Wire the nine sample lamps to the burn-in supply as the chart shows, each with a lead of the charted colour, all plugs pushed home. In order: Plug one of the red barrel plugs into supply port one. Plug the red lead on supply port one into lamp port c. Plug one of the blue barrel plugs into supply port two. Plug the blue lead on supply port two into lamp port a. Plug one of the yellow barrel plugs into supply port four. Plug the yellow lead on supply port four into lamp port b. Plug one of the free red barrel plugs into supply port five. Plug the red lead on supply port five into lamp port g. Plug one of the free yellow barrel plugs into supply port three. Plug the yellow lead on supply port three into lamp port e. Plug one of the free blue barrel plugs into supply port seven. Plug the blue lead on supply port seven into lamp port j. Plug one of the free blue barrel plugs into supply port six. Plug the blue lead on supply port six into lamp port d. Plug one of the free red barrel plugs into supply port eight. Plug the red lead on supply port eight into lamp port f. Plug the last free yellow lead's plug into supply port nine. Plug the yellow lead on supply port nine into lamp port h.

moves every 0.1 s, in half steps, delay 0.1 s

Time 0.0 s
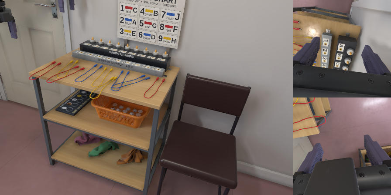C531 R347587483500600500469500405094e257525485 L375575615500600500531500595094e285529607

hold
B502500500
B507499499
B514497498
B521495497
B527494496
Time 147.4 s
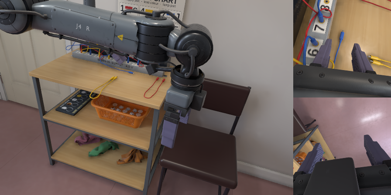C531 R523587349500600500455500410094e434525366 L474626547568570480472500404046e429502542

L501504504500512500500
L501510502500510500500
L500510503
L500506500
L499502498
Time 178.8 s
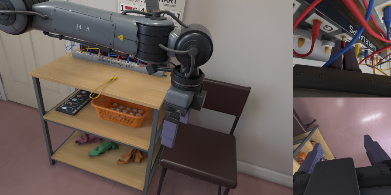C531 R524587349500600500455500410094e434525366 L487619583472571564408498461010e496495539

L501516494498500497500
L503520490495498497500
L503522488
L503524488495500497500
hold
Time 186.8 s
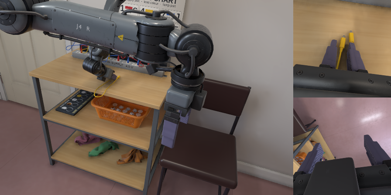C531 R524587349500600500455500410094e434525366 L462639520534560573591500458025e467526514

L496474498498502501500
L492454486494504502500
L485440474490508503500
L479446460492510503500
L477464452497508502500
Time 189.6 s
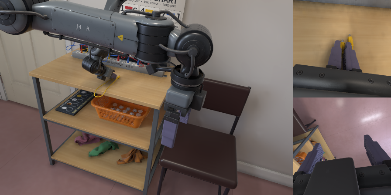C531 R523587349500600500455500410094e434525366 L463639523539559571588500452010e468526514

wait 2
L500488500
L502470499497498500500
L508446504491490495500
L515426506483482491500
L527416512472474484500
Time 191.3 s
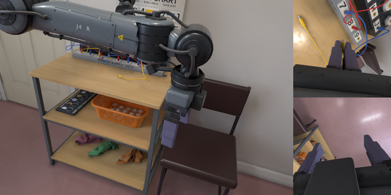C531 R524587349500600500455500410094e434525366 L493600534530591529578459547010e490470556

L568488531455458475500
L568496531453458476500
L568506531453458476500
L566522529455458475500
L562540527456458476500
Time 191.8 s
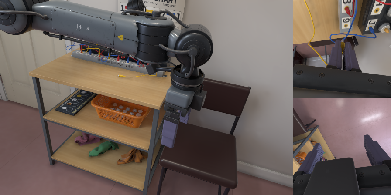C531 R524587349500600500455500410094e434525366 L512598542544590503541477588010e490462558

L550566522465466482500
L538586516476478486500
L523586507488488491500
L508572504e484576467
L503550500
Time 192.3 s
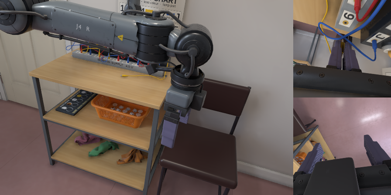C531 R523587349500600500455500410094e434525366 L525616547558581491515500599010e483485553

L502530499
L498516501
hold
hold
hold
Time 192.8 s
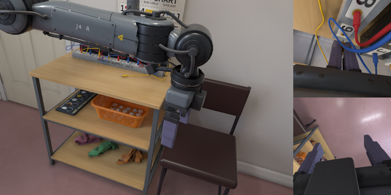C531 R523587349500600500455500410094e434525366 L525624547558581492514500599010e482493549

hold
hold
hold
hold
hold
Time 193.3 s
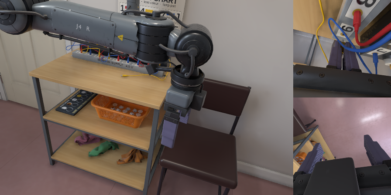C531 R523587349500600500455500410094e434525366 L525624547558581492514500599010e482493549

hold
hold
hold
hold
hold
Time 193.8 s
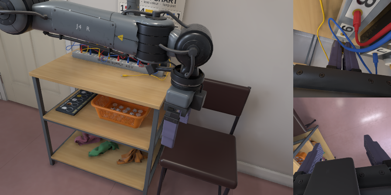C531 R523587349500600500455500410094e434525366 L525624547558581492514500599010e482493549

hold
hold
hold
hold
hold
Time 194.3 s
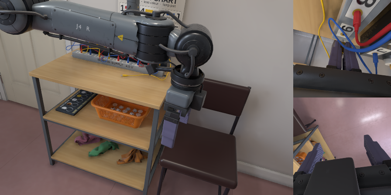C531 R523587349500600500455500410094e434525366 L525624547558581492514500599010e482493549

hold
hold
hold
hold
hold
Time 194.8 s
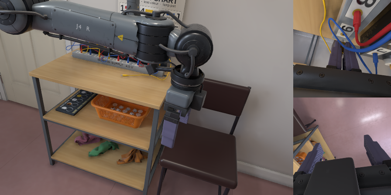C531 R523587349500600500455500410094e434525366 L525624547558581492514500599010e482493549

hold
hold
hold
hold
hold
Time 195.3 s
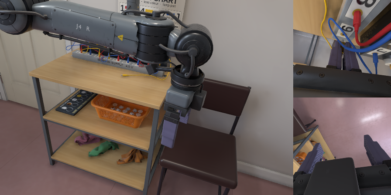C531 R523587349500600500455500410094e434525366 L525624547558581492514500599010e482493549

hold
hold
hold
hold
hold
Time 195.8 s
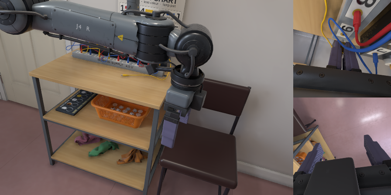C531 R523587349500600500455500410094e434525366 L525624547558581492514500599010e482493549

hold
L500508500
L500514500
L499514498
L500510500
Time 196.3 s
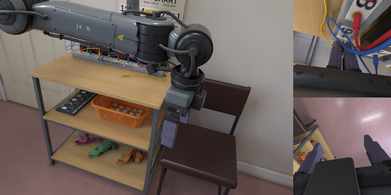C531 R523587349500600500455500410094e434525366 L525626547558581492514500599010e481495548

L501510502
L498512501
L494516499
L490520497501500504500
L488520497
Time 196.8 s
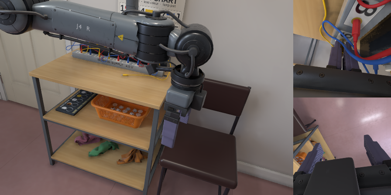C531 R524587349500600500455500410094e434525366 L525629547559580492514500599010e479498546

L488520497
L488518497
hold
hold
hold
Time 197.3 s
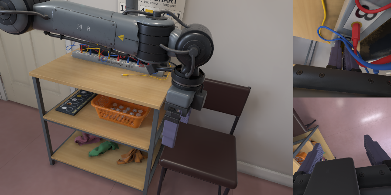C531 R524587350500600500455500410094e434525366 L525630547559580492514499599010e479500545

hold
L493506498500500503500
L499502498500500500513
L500500500
hold
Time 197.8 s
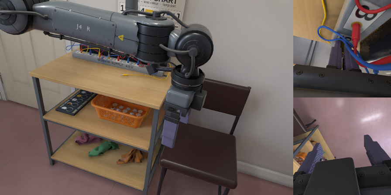C531 R524587349500600500455500410094e434525366 L525630547559580492514499599010e479500545

hold
hold
hold
L500498500
L497486500
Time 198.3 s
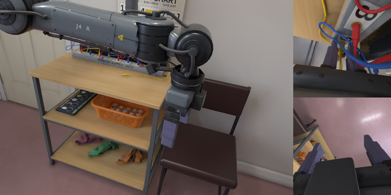C531 R523587349500600500455500410094e434525366 L525630547559580492514500599023e479500545

L493466501
L486434501501498502500
L476406499502498503500
L468394492506492508500
L461396483510486515500
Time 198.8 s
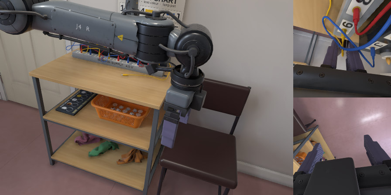C531 R524587349500600500455500410094e434525366 L522616547558581494513498599023e483484553

L448402470513480526500
L436412461513474533500
L426430454509472541500
L414450453503474549500
L408468455498476555500
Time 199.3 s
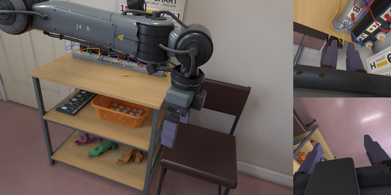C531 R524587349500600500455500410094e434525366 L506591539534593513494488599023e493454558

L405484460493478559500
L402504466488484566500
L401520468483488569523
L412540472479494570500
L424556478478498569500
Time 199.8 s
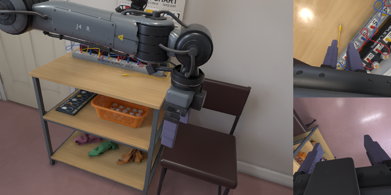C531 R524587349500600500455500410094e434525366 L479588529476597508484488598023e494453557

L441568483478502563500e498636466
L459576487482506552500e504640446
L479574489487506536500
L487566493492504522500
L493550498496502511500
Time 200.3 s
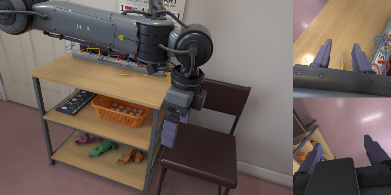C531 R523587349500600500455500410094e434525366 L465606525431572494490499600046e494486547

L500532497
L501516502501500502500
hold
hold
hold
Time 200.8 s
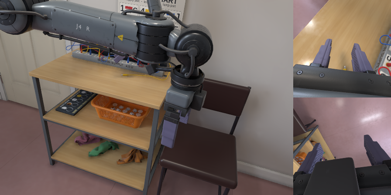C531 R523587349500600500455500410094e434525366 L464614525427568494491500600046e494496540

B500501500
B506507500
L500500500 B516517499
B526528498
B533536498
B535538498
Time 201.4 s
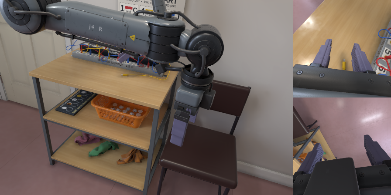C531 R532587352500600500455500411094e443525369 L473614528427568494491500600046e503496543

B531535499
B524526499
B514515499
hold
hold
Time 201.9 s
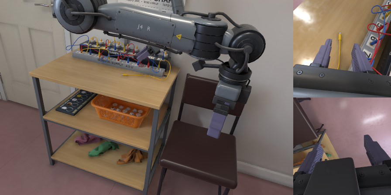C531 R553587360500600500455500411094e464525377 L495614536427568494492500600046e524496550

hold
hold
hold
hold
L491508502500494497500
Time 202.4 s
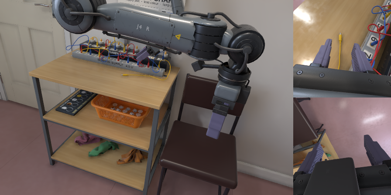C531 R552587360500600500455500411094e463525377 L494614536427568494492500600046e524496550

L485520504500486497500
L482542506500486497500
L487560503499488496500
L492550499500492497500
L496528501
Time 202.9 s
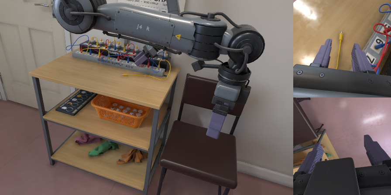C531 R552587360500600500455500411094e463525377 L491623536430570487482500598046e520502548

L501512502
L501504502
hold
hold
hold
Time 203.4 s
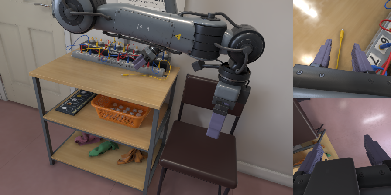C531 R552587360500600500455500411094e463525377 L490627537430570487481500598046e519506544

L500492497498506501500
L499486496498512504500
L499492493499518506500
L500500490499522508500
L499508493501516507500
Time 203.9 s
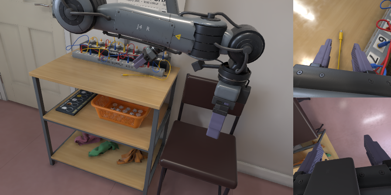C531 R552587360500600500455500411094e463525377 L490625536428569491487500599046e521505543

L500510497
L500506503500502500500
hold
hold
hold
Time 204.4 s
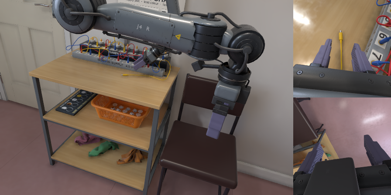C531 R552587360500600500455500411094e463525377 L490627535425566498497500600046e522509538

L484506500500500500481
L468514498
L453530496
L451544496
L461544495
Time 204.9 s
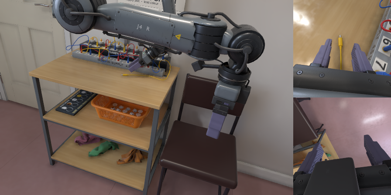C531 R552587360500600500455500411094e463525377 L483631535425566497497500600039e519512537

L476540499500500500500
L490528500
L496516498
L501508502
hold
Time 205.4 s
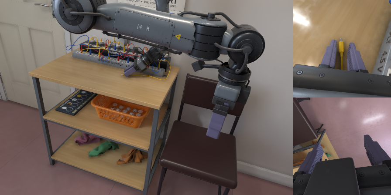C531 R552587360500600500455500411094e463525377 L478639534425566497496500600027e514521525

hold
L501500502502500499473
hold
hold
hold
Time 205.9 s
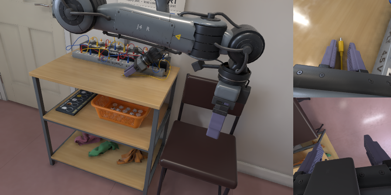C531 R552587360500600500455500411094e463525377 L478639534425566498496500600027e514521525

hold
hold
hold
hold
L500494500
L500484500
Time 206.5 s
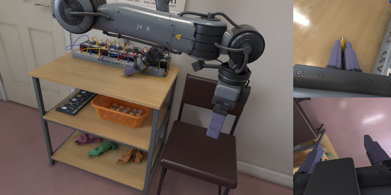C531 R552587360500600500455500411094e463525377 L478639534425566498496500600010e514521525

L500470503500500497500
L500456503501498494500
L504446505501498492500
L508440507500498487500
L510434510501498479500e505406587
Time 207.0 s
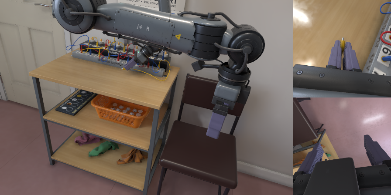C531 R552587360500600500455500411094e463525377 L478630535428570498496499600010e515509543

L515430516503496472500e507392583
L523424525504496463500
L530418532504496456500
L539420540505494448500
L546424545505494442500
